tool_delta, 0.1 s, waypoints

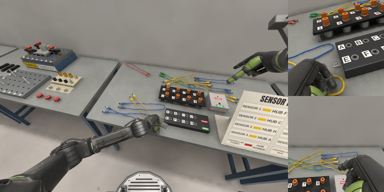R 351 262 353, -36 88 29, 64 1 77, 72, tips 15 -12 123, 15 106 124, 6 44 75, -10 40 66, -21 39 59. L 88 614 301, 42 91 -6, -13 -1 -99, 7, tips 18 -31 106, 18 -63 108, 6 -43 74, -10 -41 66, -21 -39 60. Base. Head 0 48. Camera 618, 0 74 67, 100 0 0

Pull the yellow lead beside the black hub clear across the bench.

R500500500500500500499t500500500i500500500m500500500r500500500l500500500 L500499501500500500499t500500501i500500500m500500500r500500500l500500500 E496497
